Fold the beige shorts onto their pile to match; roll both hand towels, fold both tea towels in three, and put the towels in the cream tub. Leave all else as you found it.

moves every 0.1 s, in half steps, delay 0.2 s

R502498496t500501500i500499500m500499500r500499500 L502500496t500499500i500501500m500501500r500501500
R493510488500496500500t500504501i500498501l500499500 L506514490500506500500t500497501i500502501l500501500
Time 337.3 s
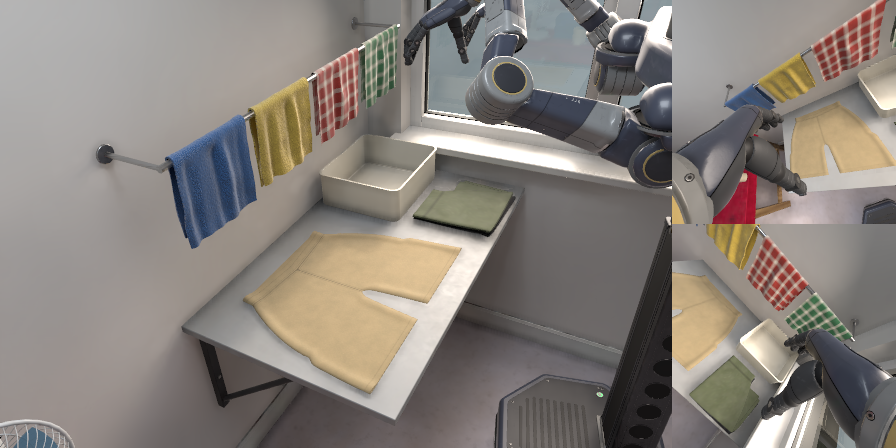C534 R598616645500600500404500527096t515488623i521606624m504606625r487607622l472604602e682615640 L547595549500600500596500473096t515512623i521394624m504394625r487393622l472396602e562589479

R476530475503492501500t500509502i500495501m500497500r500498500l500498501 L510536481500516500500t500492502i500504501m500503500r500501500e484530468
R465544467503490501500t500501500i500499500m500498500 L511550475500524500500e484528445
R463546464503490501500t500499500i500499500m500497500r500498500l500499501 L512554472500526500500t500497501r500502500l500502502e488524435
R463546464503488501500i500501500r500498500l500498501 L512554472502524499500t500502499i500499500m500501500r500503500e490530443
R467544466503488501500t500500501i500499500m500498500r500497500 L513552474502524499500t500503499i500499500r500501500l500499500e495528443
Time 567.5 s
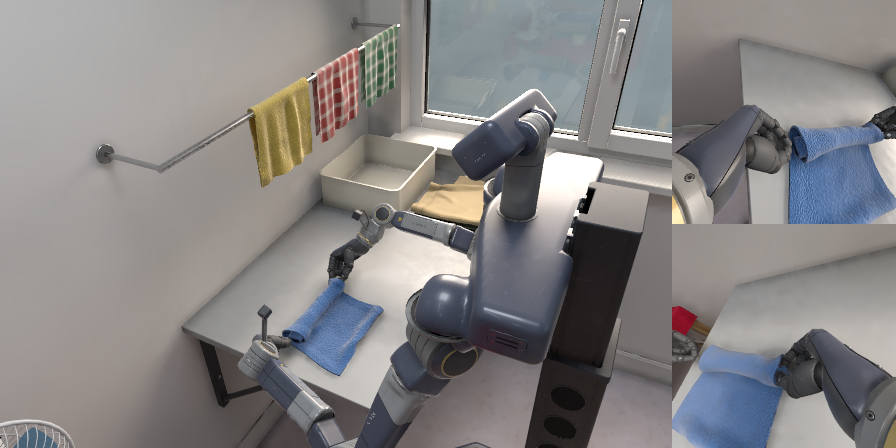C534 R482754555477557421417531546000t514539622i516559624m506544570r490540561l479540555e586728550 L448755497558557559581469451000t514457621i519449622m506457571r490460562l479461556e490729394

R518484527t501501500i500497499m500500497r500501498l500501498 L486484471r500500502l500500502
R512490516t501500500i500498500m500501498l500501499 L492490482
Ri500499500m500501500r500501501l500501501 Ll500500501
R502498499t501500500i500499500m500500502r500501502l500500502 L502498499
Rm500499504r500500503l500499503
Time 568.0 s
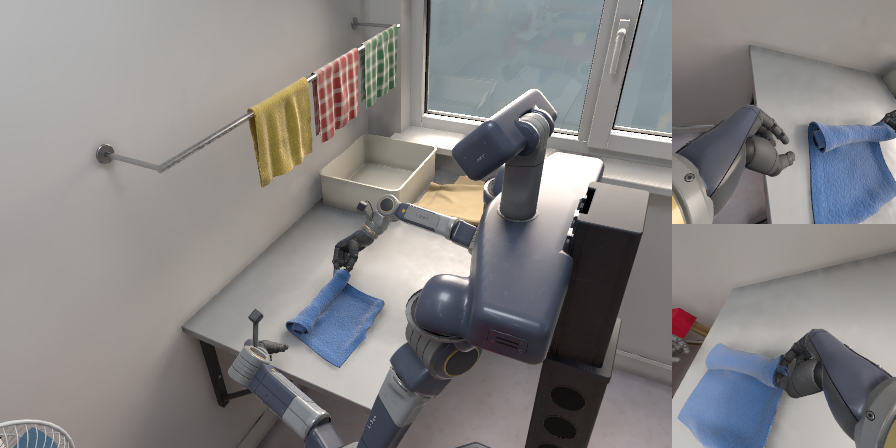C534 R485751561477557421417531546001t515536624i516560625m506544566r490541558l479541553e588726553 L445752491557557559581469451005t515468624i516439625m506457574r490460566l479461560e490728391

Ri500499500m500499504r500500503 L502496503
Rt500500501i500500499m500500503r500499503l501499502 L510482522497498506500
R502502499m500500502l501500502 L519468540492496514500
R500504500i500499500m500500502r500500502 L524466549489496518500e475488521
Ri500500501l500500501 L525472550488496516500
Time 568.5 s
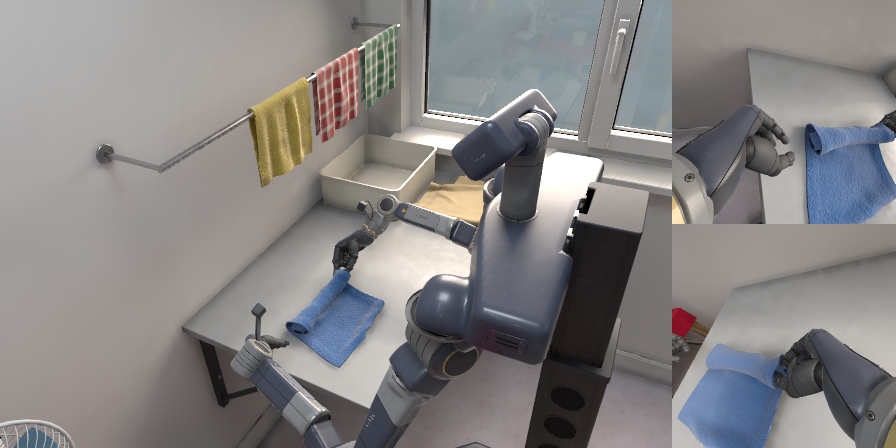C534 R485751561477557421417531546002t515535624i516561625m507543570r490541563l479540556e588726553 L446749495555560558583470452006t515468624i516439625m506457574r490460566l479461560e489727391

R500502500 L526480549490496515500
Ri500498500m500500501 L527488551492496514500
R501502497t500502499l500500501 L528498553494496510500
R501504497 L531508554
L530516547
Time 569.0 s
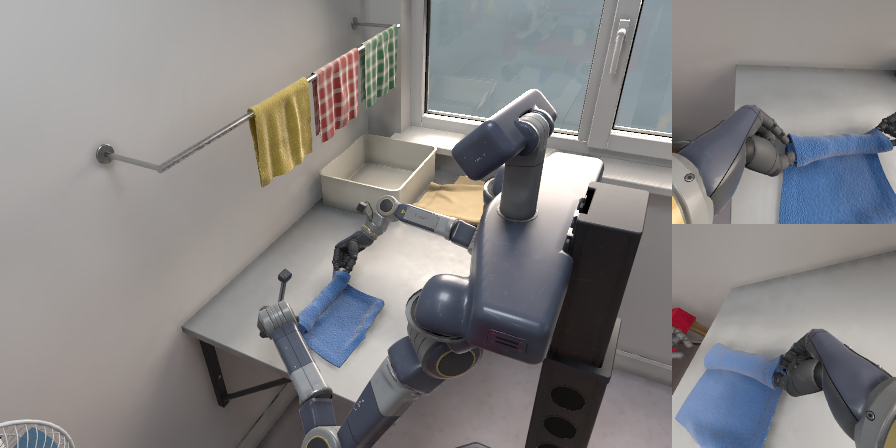C534 R485752561477557421417531546002t515535625i515561626m507543572r490541564l479540558e587726553 L452744509544572554588478458006t515468624i516439625m506457574r490460566l479461560e482724398

R502502499r500500501 L525520539
R499502498 L516524523
R499502498 L509528511
R501502497 L504536502
R502502499 L503538501e516516504
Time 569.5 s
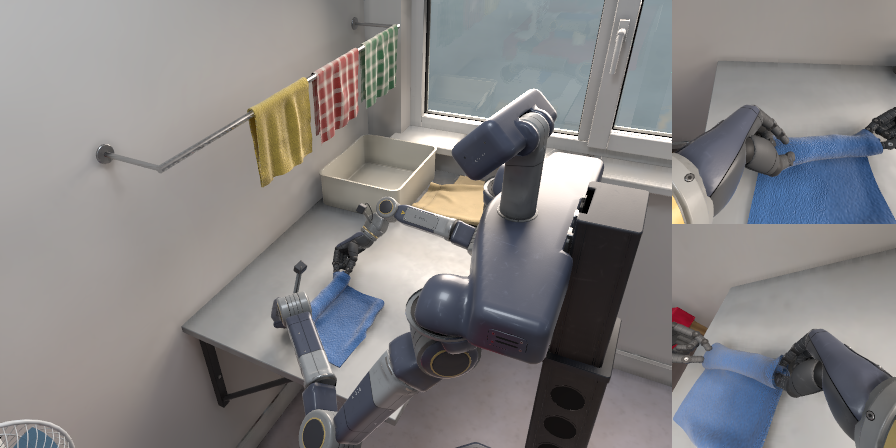C534 R485754561477557421417531546001t515536624i515561626m507543573r490541565l479540559e587727552 L458750520543573553588479458006t515468624i516439625m506457574r490460566l479461560e480724406

L502524499
hold
Li499498501
hold
Li499497501
R505498504
R508498509
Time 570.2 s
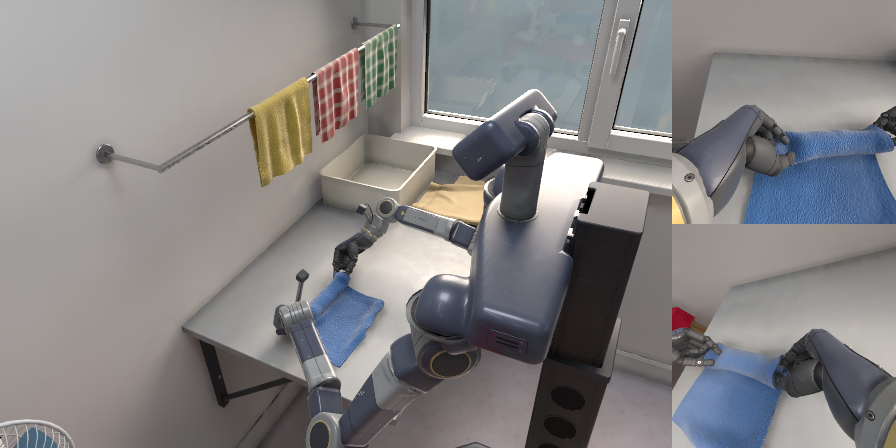C534 R485754561477557421417531546001t515536624i515561626m507543573r490541565l479540559e587727552 L458756520543573554588479458005t515468624i516440625m506457574r490460566l479461560e483727407

R510496513 Lt500500501
R511496515 Li500497501
R512496516
R510494517 Li500496500
R510492517 Li499497500
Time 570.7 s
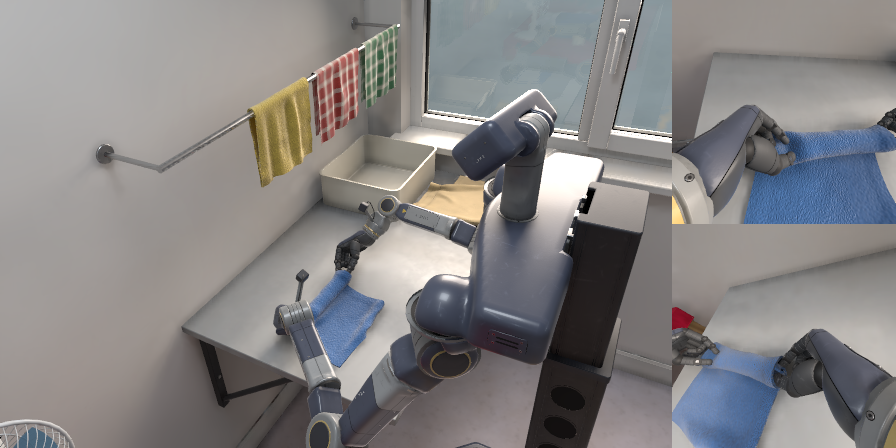C534 R487754564477557421417531546001t515536624i515561626m507543573r490541565l479540559e587726553 L458756520543573554588479458006t515468625i516439626m506457574r490460566l479461560e483727407

R512492516t500495501i500502500m500500502r500499501l500499501
R513490518 Lt500500499
R513488518t500496500 Lt499500499
R508492509
R503496501
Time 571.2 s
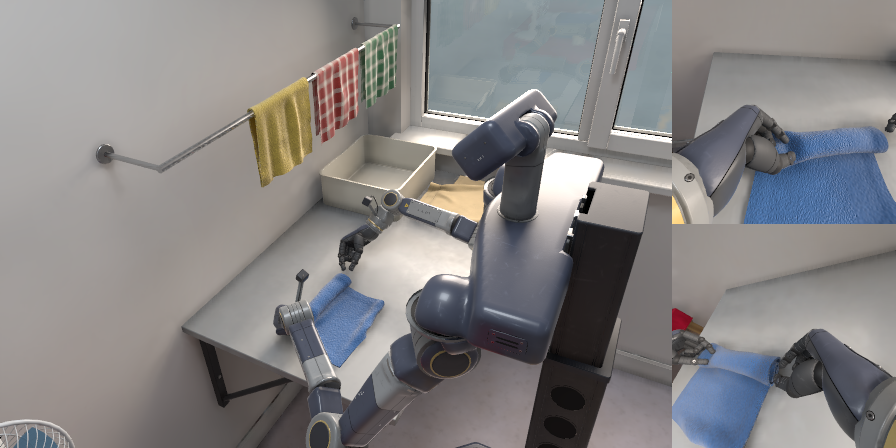C534 R490752570477557421417531546004t515533625i516561626m507543574r491540566l478539559e588724555 L458756520543573554588479458006t516468625i515438625m506457574r490460566l479461560e483727407

hold
hold
R503480501 L500480496
R507458505496502498500 L497462490503500494500
R511444507475506489500 L495450487511496463500i499500500
R514436504454510480500 L494444485521492432500i500501500
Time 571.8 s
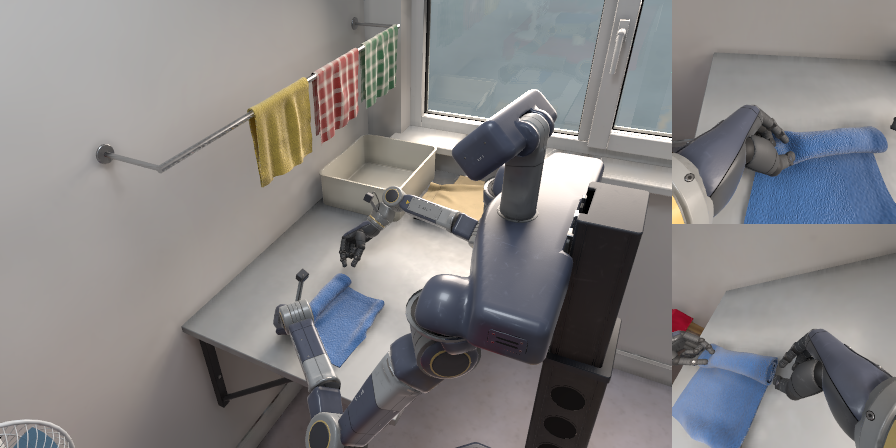C534 R491750571477557421417531546005t515532624i516562626m507543574r491540566l478539560e589723556 L458754520543573554588479458006t515468624i515437626m506457574r490460566l479461560e483726407

R519426501447514476500 L495440484529490418500i500502500
R526420497446514474500 L500436484530490416500
R529420495446512474500 L504438484528492417500
R527424491442512471500 L507442484527492415500
R522432487433514460500 L508446486516498408500
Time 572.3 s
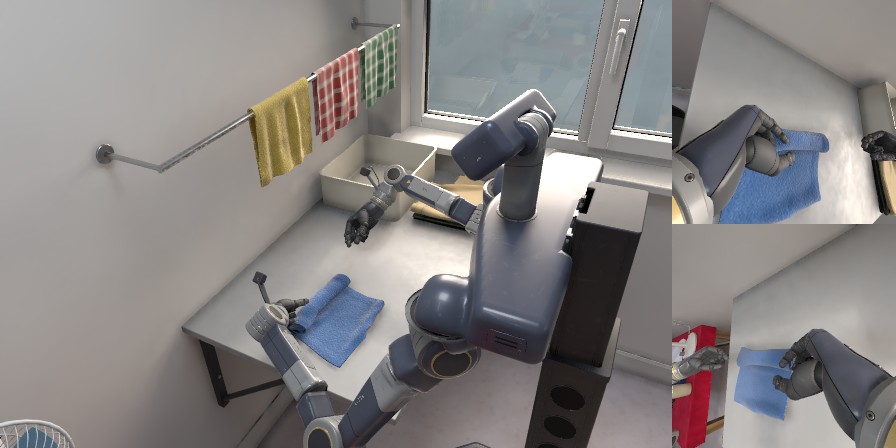C534 R495730572476527407430562536006t515532624i516562626m507543574r491540566l478539560e588716563 L458738517568526568567440456006t515468624i515438626m506457574r490460566l479461560e483726405

R519440482424514449500 L510450490503506401500
R516444477421512444500 L511452491498510397500
R516446472421512444500e505498501 L516456491497510395500
R515452470419512443500e518506494 L516460491498510397500
R513460471422512441500e521514488 L516464491496512398500
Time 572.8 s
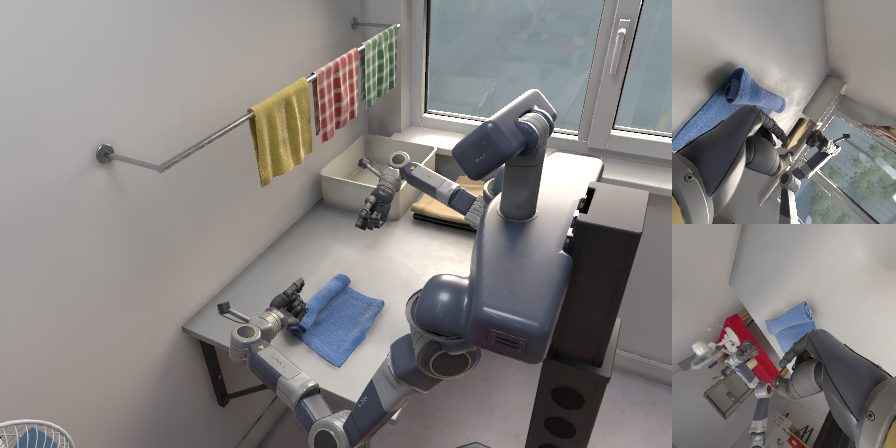C534 R501710568463477410467594490006t515532624i516562626m507543574r491540566l478539560e587712566 L460720514558457569496414449006t515468624i515438626m506457574r490460566l479461560e484728408

R509464476434510434500e519504493 L513468490479516408500
R506466478445506425500 L507470489463524420500
R504468479451502420500 L504472486456530424500
R502470480453500419500 L505476488456532424500
R503476485451502420500 L504480491456530424500
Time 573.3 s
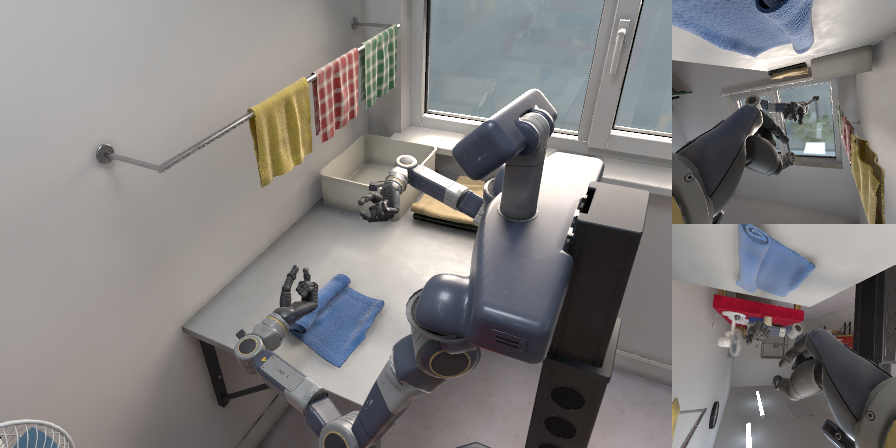C534 R502698563431460440517572432006t515532624i516562626m507543574r491540566l478539560e593712565 L461710513512435575422447467006t515468624i515438626m506457574r490460566l479461560e489731409

R503482489449500421500t500495500i499504500 L502484492456530424500t501504500i500496499
R503490494442492427500t500491500i499508500 L501488495458532423500t501509500i500491499
R501494497431488433500t500496500i499504500 L500492496460534424500t501504500i500496500
R500498500426486436500t500491500i500509500 L499494498462534423500t500509500i500491500
R500498500424486437500t500497500i500503500e488512495 L499494498462534423500t500505500i500496500
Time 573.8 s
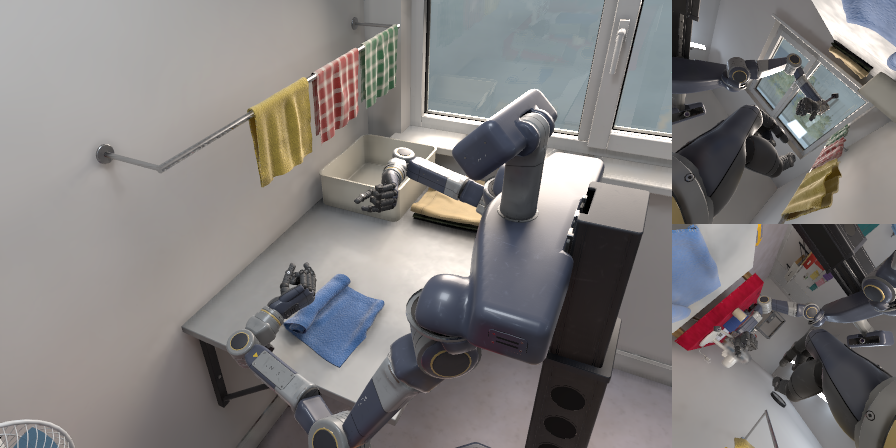C534 R502693560414495450550504414011t515528624i515565626m507543575r491540566l478539560e594705569 L461706511501469595401511505011t515472624i515435625m506457574r490460566l479461560e484727407

R499498498424486437500t500489500i500511500 L499496498462534423500t500512500i500488500
R499498498427488438500t500484500i500516500 L498496497460530424500t500516500i500484500
R496502498444496443500 L499498498462520427500
R493506492462504450500 L499502498464508433500
R489512488470506453500e539498491 L500508500464502438500
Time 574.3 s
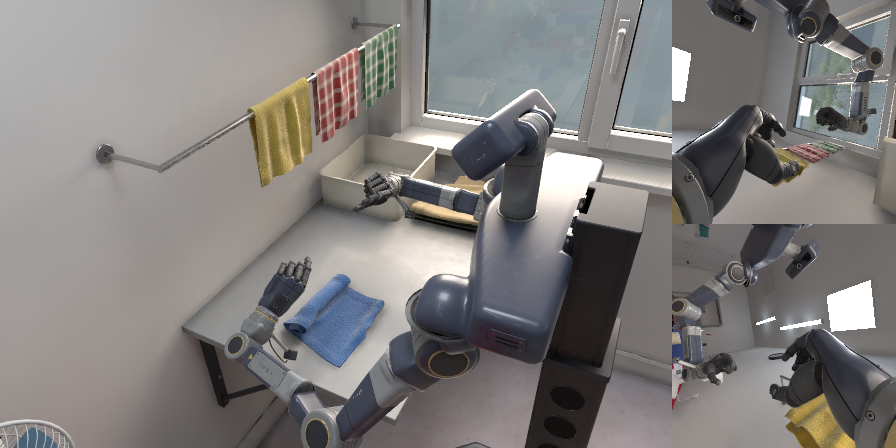C534 R502694560422507437535422448031t515515624i515579626m507543575r491540566l478539560e593709567 L461706512521498598440579514033t515486624i515420625m506457574r490460566l479461560e481725409

R483518487472506452500 L497512502464502438500
R479522487472506452500 L495518503466502437500
R479528487471510454500 L495522503465500439500
R480534486474528459500 L496526505463486445500
R482540485478548466500 L498530504465472451500
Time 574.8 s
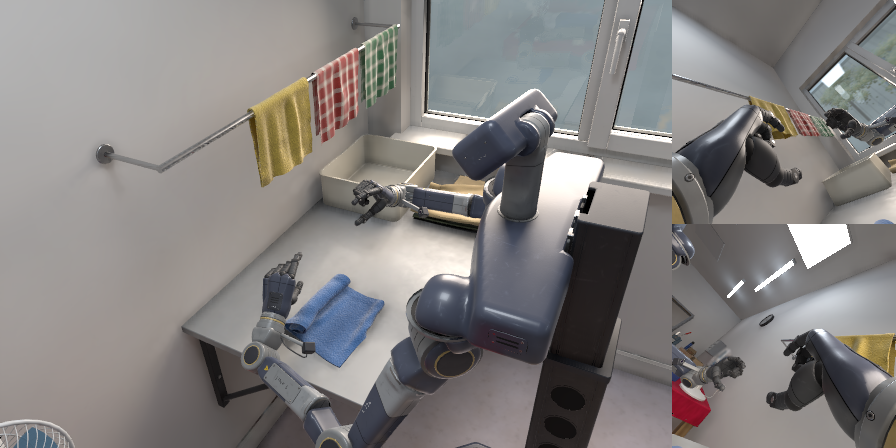C534 R498699558427523436490403477044t515506624i515587626m507543575r491540566l478539560e603709565 L460710512530516594499599484045t515494624i516413625m506457574r490460566l479461560e488729401

R481548483480558470500 L499532503465466456500
R477556484483558471500 L498538504463466457500
R475562489482558469500 L494544506462466455500
R476562495481556467500 L491546508461466456500
R479556503478538455500 L491544505458472467500
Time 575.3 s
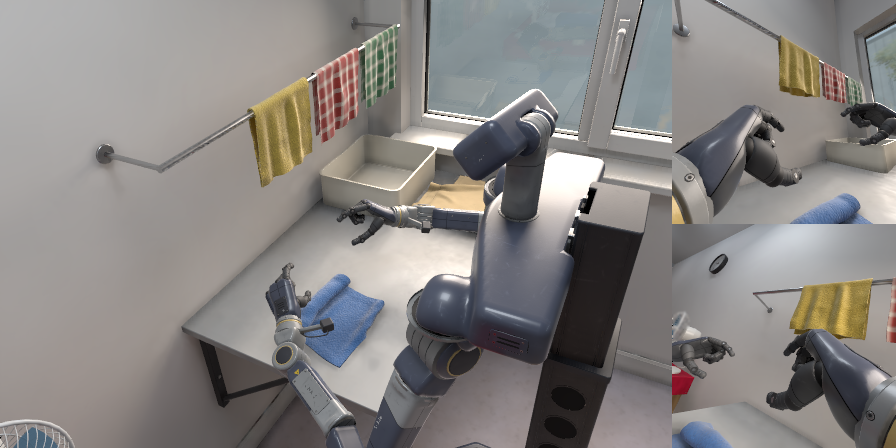C534 R491712555415538462456411511044t515506624i515587626m507543575r491540566l478539560e618716552 L459719514520534592551576460045t515494624i516413625m506457574r490460566l479461560e495731389

R480554509474516443500 L491542505454478476500e378370506
R479556512469506439500 L492542509451482480500e383356538
R480558514468506437500 L494544510450484481500e399350565
R479558512471508438500e383318598 L491542508450484481500e423352586
R478556510472508440500 L490540506451484482500
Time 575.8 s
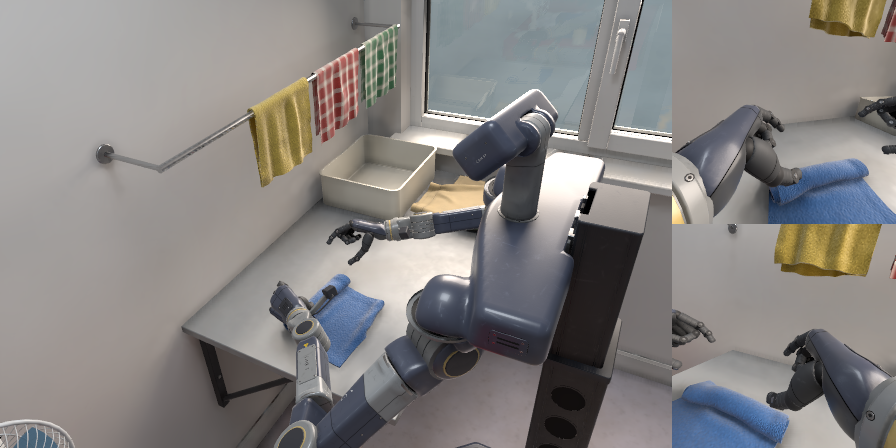C534 R485730556432568473429446544044t515506624i515587626m507543575r491540566l478539560e616700564 L457733516514564575580537453045t515494624i516413625m506457574r490460566l479461560e469702387

R484536509480506458500 L493526504465488488500
R492508507493502483500 L498508501485494495500
R502498499500500496500
hold
Rt500499500i500501500
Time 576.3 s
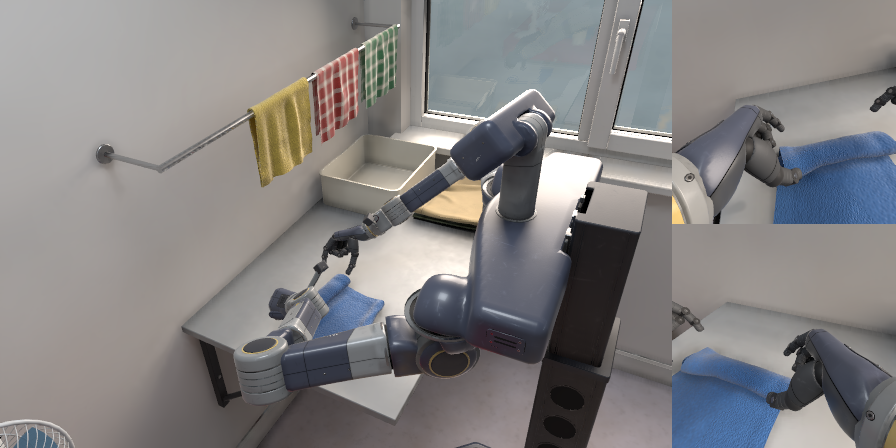C534 R481743559464584459417490555044t515506624i515587626m507543575r491540566l478539560e587661578 L454743517517584551589509455045t515494624i516413625m506457574r490460566l479461560e457675406

R500506500498504497500 L500508500497498495500t500501500i500499500
R500518500494510490500 L499518503493492488500t500499500i499500500
R502524499489512485500t500499500i500501500 L499524505493486483500t500501500i500498500
R503524501488514484500 L498524504493484483500t500499500i499500500
R503526501490516483500t500498500i500502500 L499526503490486483500t500503500i500498500e499492531
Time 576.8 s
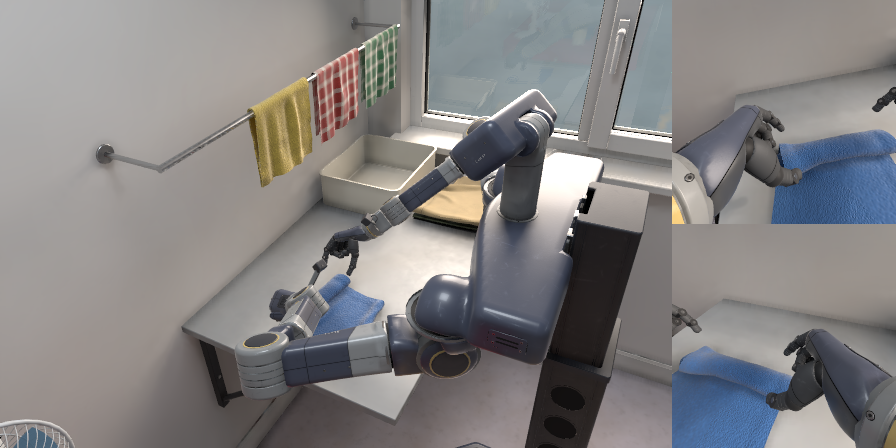C534 R482744559466585459419495558046t515505624i515588626m507543575r491540566l478539560e584659578 L455745517519585549590504457045t515494624i515412625m506457574r490460566l479461560e457674408

R502526499490514483500 L500526500490486483500e500492532
R500526500493510488500 L500526500493490488500e500500521
R499526498 L501528497t500501500e502516511
R501528497 L502528499e502522508
R502528499 L502528499e502520503
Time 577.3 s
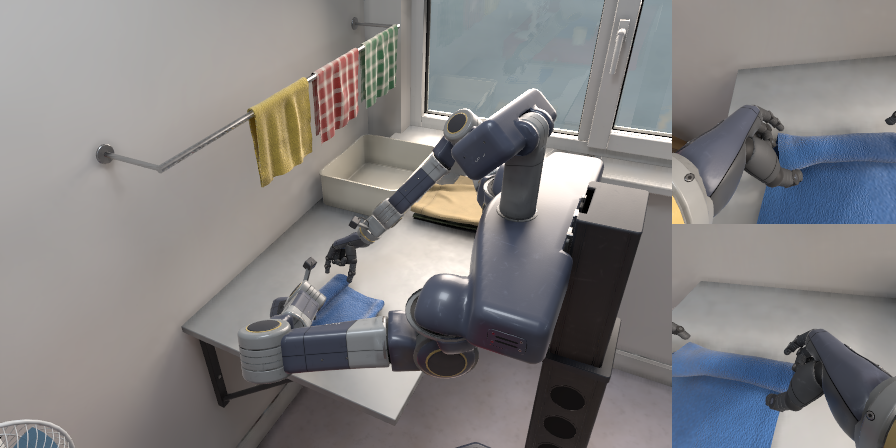C534 R482752559473585455427513567048t515503624i515590626m507543575r491540566l478539560e572653576 L454752518527585546594487470048t515497624i515410625m506457574r490460566l479461560e457674415

R503522498 L502522499e502518503
Le501510502
R501500497
R501498497
hold
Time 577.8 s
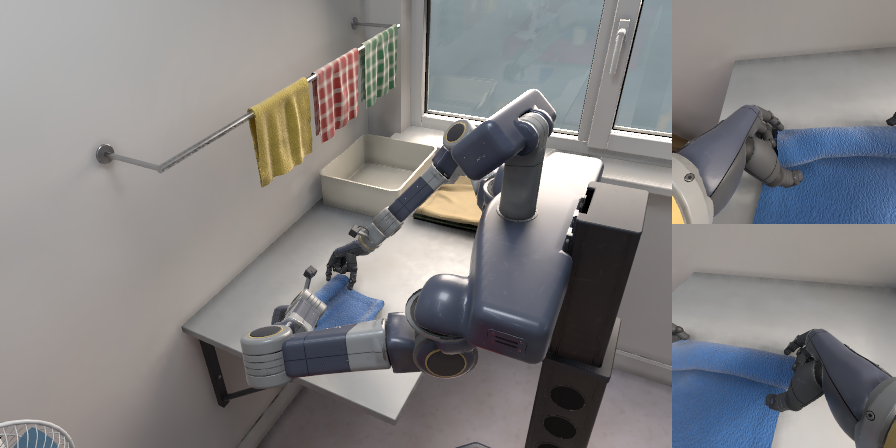C534 R482758559473585455428513568048t515503624i515590626m507543575r491540566l478539560e573660578 L454759518527585545594487470049t515497624i515410625m506457574r490460566l479461560e457679416

hold
Rt500504500i500498500 Lt500496500i500505500
Rt500512500i500490500 Lt500487500i500513500
Rt500513500i500489500 Lt500487500i500513500
Rt500512500i500490500 Lt500488500i500512500
Rt501500500i500497500 Lt500492500i500505500
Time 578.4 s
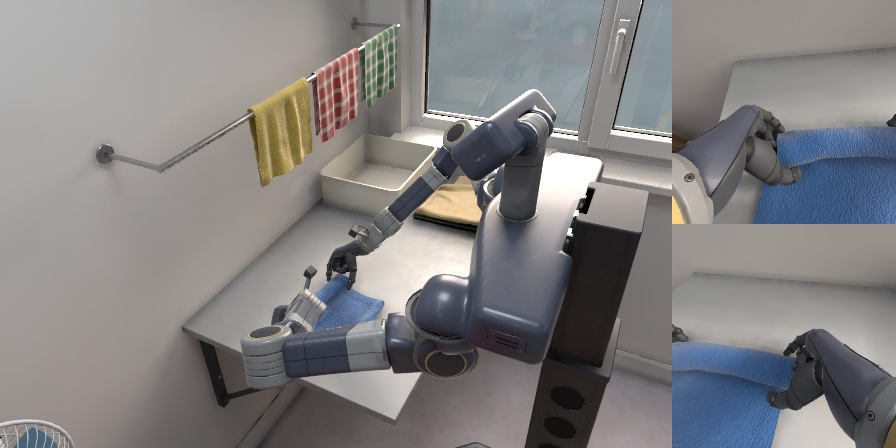C534 R482758559473585455428513568038t515510624i515584626m507543575r491540566l478539560e573660578 L454759518527585545594487470037t515489624i515419625m506457574r490460566l479461560e457679416

Rt501503500i501495500m500500499r500500499l500501499 Lt500498500i500504500
Rt501508499i501490499m500500497r500500497l501501498 Lt500498500
Rt500512498i501488498l501501497 Lt500501500
Rt500512498i501489498m500500497r500500497 Lt500495499i500506499m500500499r500500499l500500499
Rt500510499i501491499m500500497r500500497l500500498 Lt500490498i501511498m500500497r500500497l501500497
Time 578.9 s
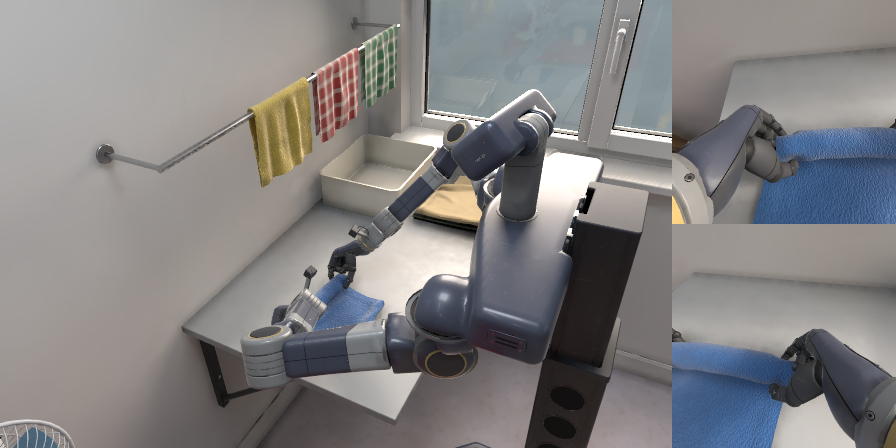C534 R482758559473585455428513568022t516521624i516572625m507543573r491540564l479539558e573660578 L454759518527585545594487470025t515481624i515427625m506457574r490460566l479461560e457679416

Ri500494499m500500497l500500498 Lt500488498i501511498
Rt500505499i500495499m500500497r500500497l500500498 Li501509499m500500497r500500497l501499497
Rt500506499i500494499m500500497l500501498 L501500497t501493499i501507499m500500497r500500497l501500497
Rm500500497r499500497l500501498 Lt500494499i500507499m500500497l500500498
Rt500505499m500500497l500501498 Lt500494499i501507498m500500497r500500497l500500498
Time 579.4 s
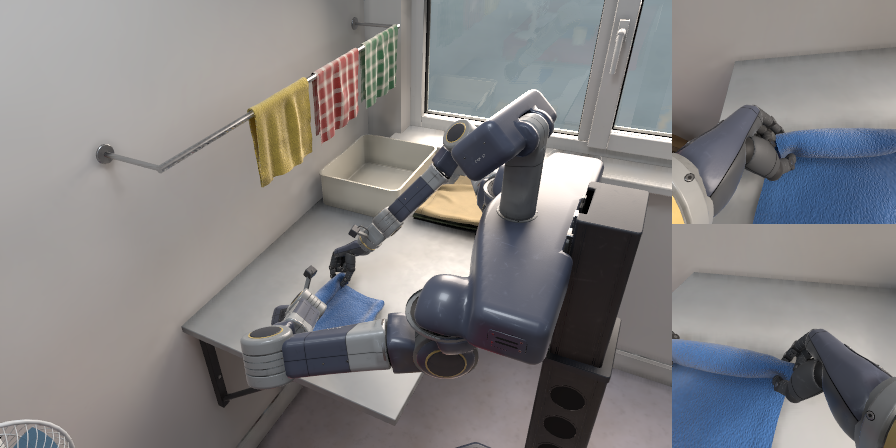C534 R482758559473585455428513568006t516532623i516562624m507543568r491540560l479540555e572660578 L454758518527585545594487470010t516471623i516436624m506457570r490460562l479460556e457679416

Rt500506499i501494499m500500497r500501498l500501498 Lt500494499m500500497r500500497l500500498
Rm500501498l500501498 Lt500493499i501507498m500500497l500499498
Rt500507499i501493498 Lm500500497r500499498l500499498
Rm500501499r499501499 Lm500499498
Rt500508498i501492498e505506501 Lt500494499i501507499m500499498r499499498l500499499
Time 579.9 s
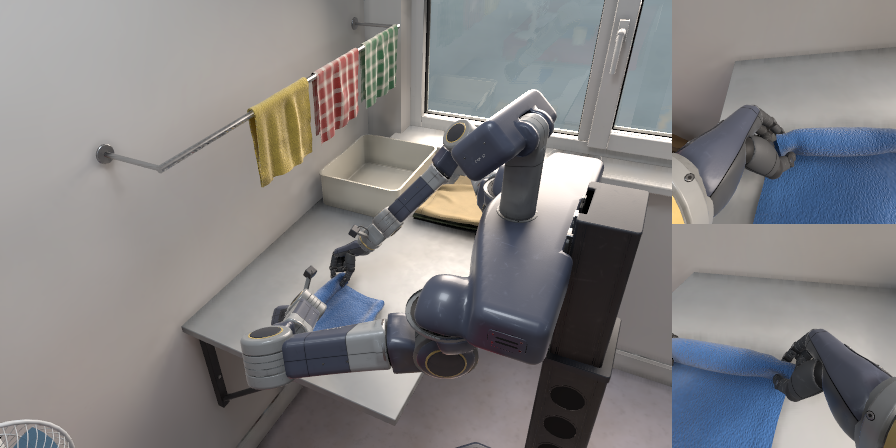C534 R482758559473585455428513568004t516533623i516560624m507544564r490541557l478542551e572660578 L454758518527585545594487470006t516469623i516439624m506457565r491460558l479460553e457679416

Rr500502499e514520504 Lm500499499r499499499l500499499
Rr500502499e519530505 Lt500493499i501508498m500499499
Rt500508498e524536505 Lt500492498i501509497r500498499
Re530548504
Ri501492498e531554501 Lt500492498
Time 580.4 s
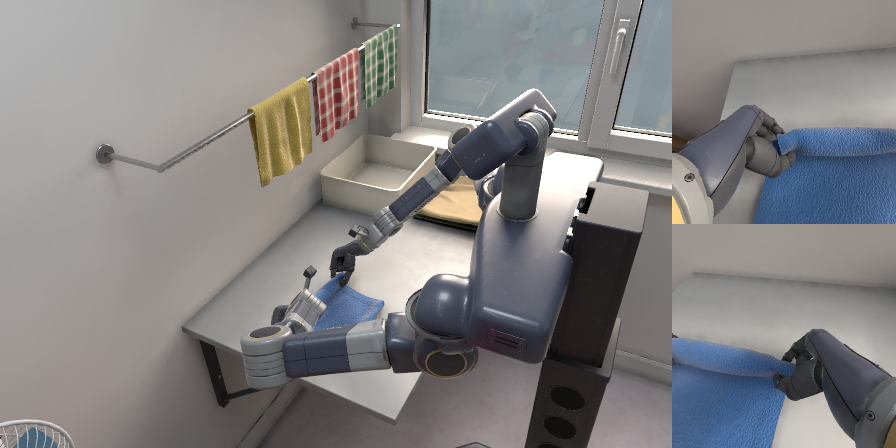C534 R482758559473585455428513568004t516534623i516560625m507545563r490543556l478542551e576664578 L454758518527585545594487470007t516468623i516439625m506455563r490458557l478459551e457678416

Rt500508498e536560498
Ri501491497e535566493
Rt500509498e534576487
Re533582481
Ri501491497e529584474 Li501509498
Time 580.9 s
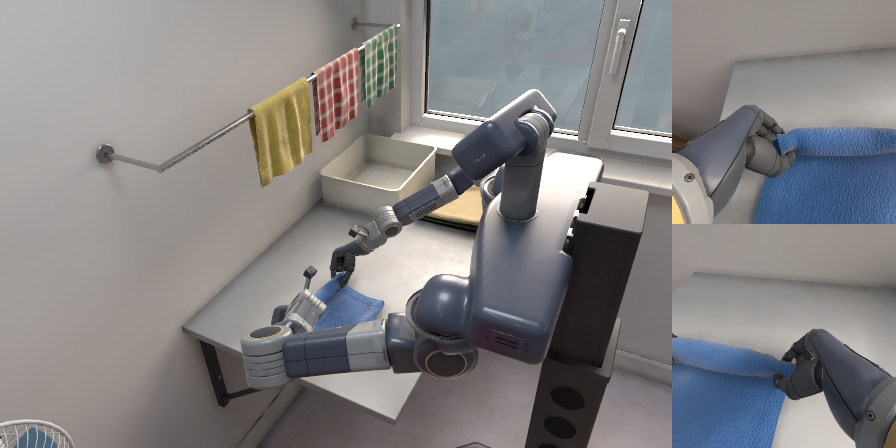C534 R482758559473585455428513568003t516534624i516560625m507545563r490543556l478542551e586679578 L454758518527585545594487470006t516468623i516439624m506455563r490457556l478459551e457679416

Re523582468
Re516582463 Lt500492498
Re510582457 Lt500491498i501510497
Rt500509497e504580451
Re498576448
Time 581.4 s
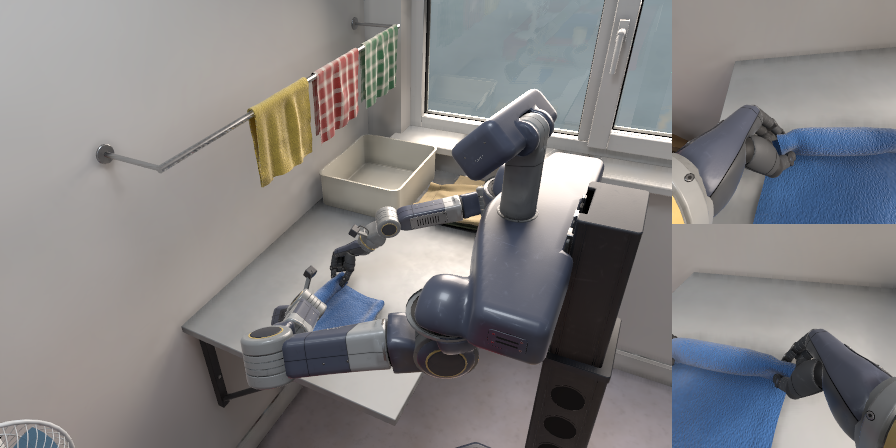C534 R482758559473585455427513568003t516534624i516560625m507545563r490543556l478542551e594702571 L454759518527585545594487470006t516468623i516440625m506455563r490457556l478459551e457679416

Re491572445
R501500497500500500500e485566442
Re479560440
Re475554441
R501498497e472546444
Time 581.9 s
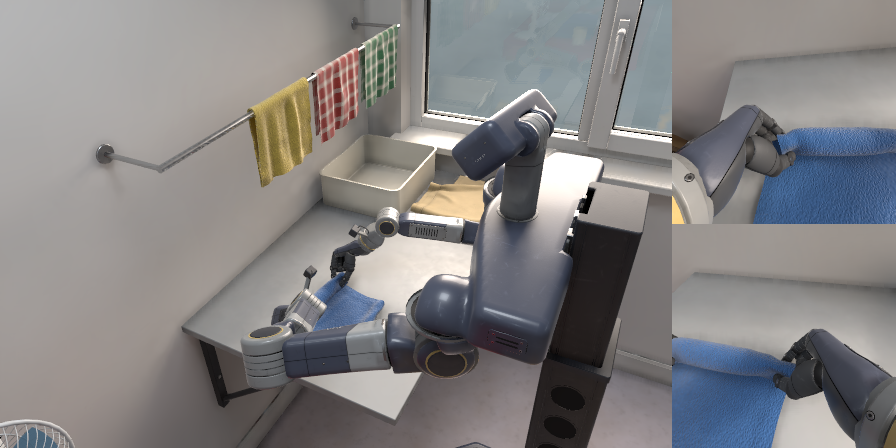C534 R482758559473585455427513568003t516535624i516560625m507545563r490543556l478542551e593723556 L454758518527585545594487470006t516468624i516440625m507455563r490457556l478459551e457679416

R502488496498494504500e479530459 L502490496506506499500
R506476494493486508500e491510484 L505476493511512498500
R507468492492484509500 L505468488512516497500t500490497
R508462491492482509500 L506464487514518496500
R507460489491482512500 L507460484514518496500
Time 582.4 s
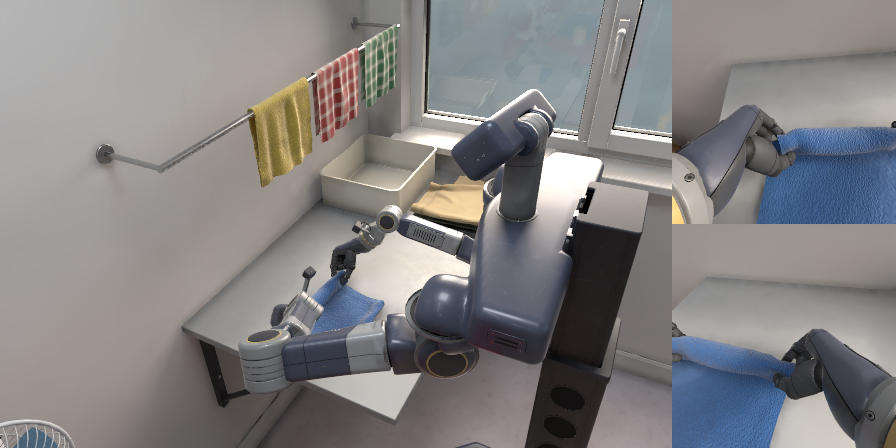C534 R483755558473582450423513562003t516535624i516560625m507545563r490543556l478542551e589733543 L455755517530582548592487463006t516468624i516440625m507455563r490457556l478459551e457678413

R509460488491482512500 L506458483514518496500e499456478
R510456485490482515500 L508456482518518499500e502464471
R509452483489484520500 L510454478523518500500
R510448478488484523500 L512450472528518500500
R511446475489482525500 L511444468528516500500
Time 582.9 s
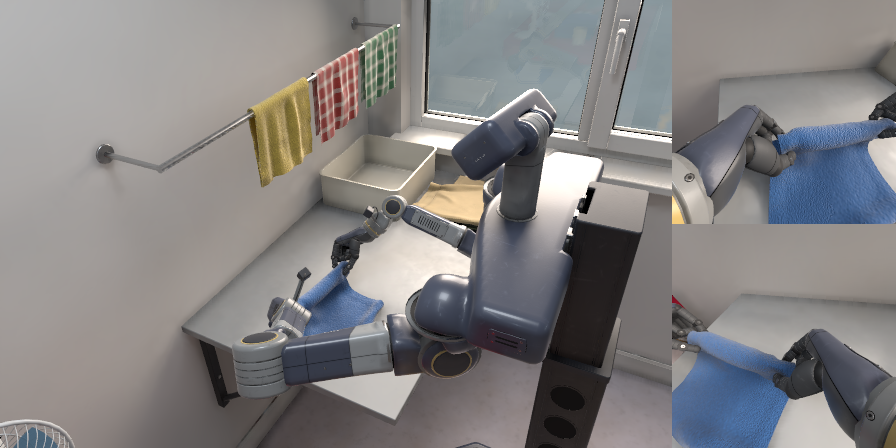C534 R485743555473574438412507547003t517535624i516560625m507545563r490543556l478542551e590732545 L457744513540574554584493447005t517468624i516440625m507455562r490457556l478459551e457669403

R512442472487482526500 L512442465528516500500
R512440472486482524500e502502499 L513440462529518502500
R511438471488482523500e499500503 L515438461527518503500
R511438471489484525500e496502500 L515438461526518501500
R510438469487484526500e495502499 L513438462528518500500
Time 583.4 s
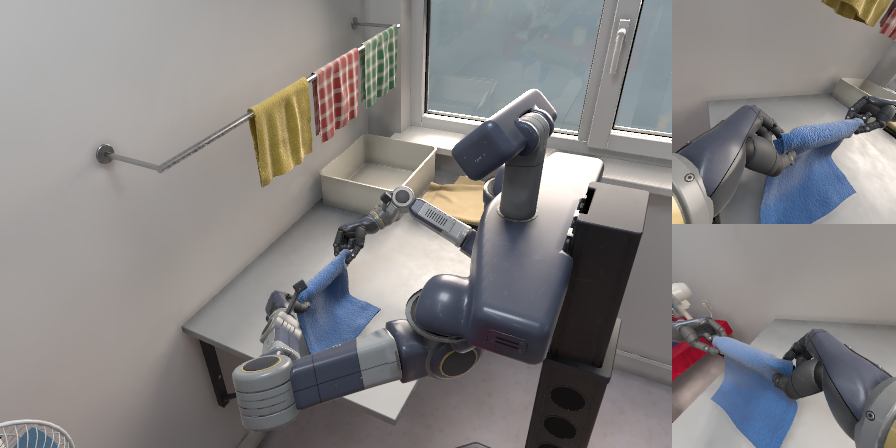C534 R488727547468559426406490532002t517535623i516560625m507545563r490543556l478542551e591733543 L461727505549559564574510434005t518467624i516440625m507455562r490457556l478459551e461666387

R511438471486482524500 L513440462528518500500
R512440472488482523500 L513442467528518500500
R511444475489484525500 L511444471528518500500
R510446478492486530500 L510444473529514506500
R511448480496490537500 L511446475531508514500
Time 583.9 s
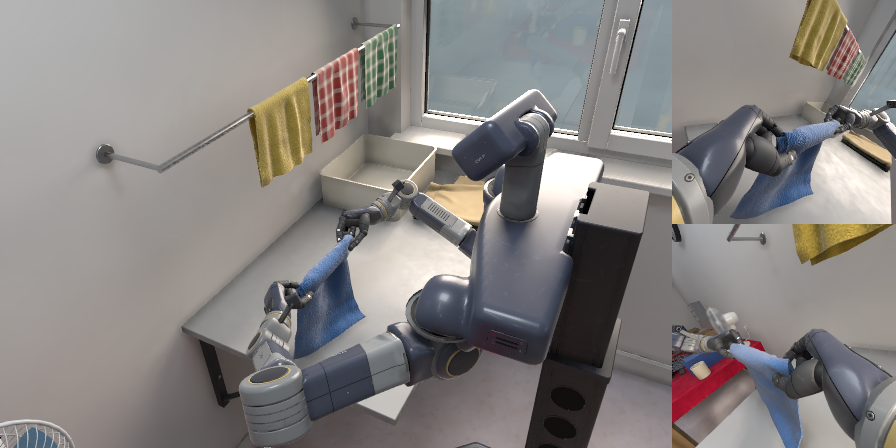C534 R490710538469543415406471519002t518535623i516560625m507545563r490543556l478542551e589733543 L465710495559542568562529428004t518467624i516440625m507455562r490457556l478459551e466661377

R513448479498494540500 L512448477535506517500
R514450480500494539500 L510450478536506518500
R512452481499494538500 L510452478534506519500
R511454482499494538500 L510452481534506519500t498492498
R512454484500494539500 L508454482536506518500
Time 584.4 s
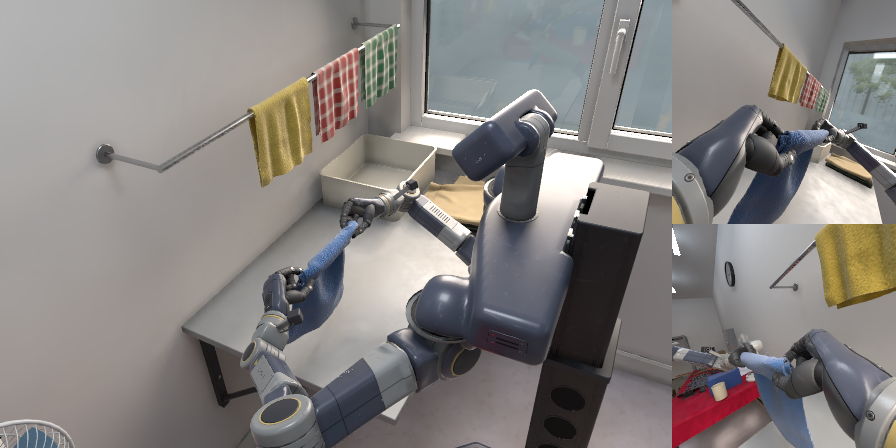C534 R493695532464529411421440512002t518535623i516560625m507545563r490543556l478542551e586736538 L467695489560529575550559437004t518466623i516440625m507455562r490457556l478459551e471668369

R513454486500494539500 L509456483533506518500i502510497
R508470491499496526500 L507470489522504510500
L504488495509502504500t498492498
R503498501 L502498499
Li501511497
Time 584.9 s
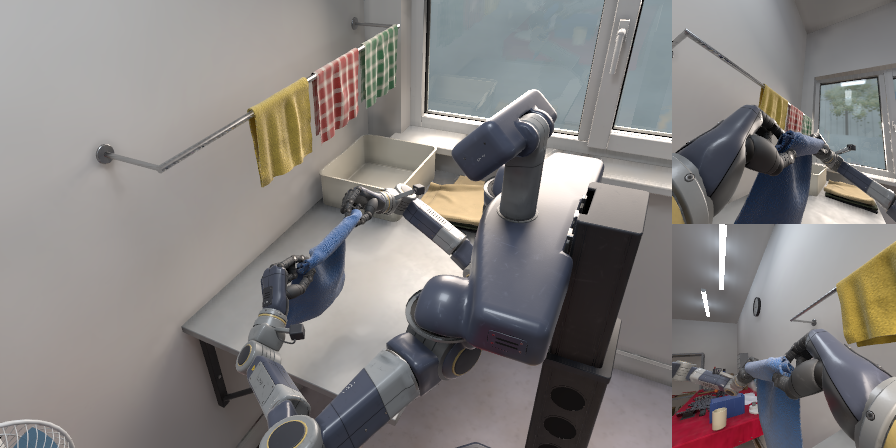C534 R495684529461518410441420510002t518535623i516560625m507545563r490543556l478542551e582737536 L469685485559517579538580454004t518466624i516440625m507455563r490457556l478459551e473677366

hold
Lt498491497
Li502512496
Lt498490497
hold
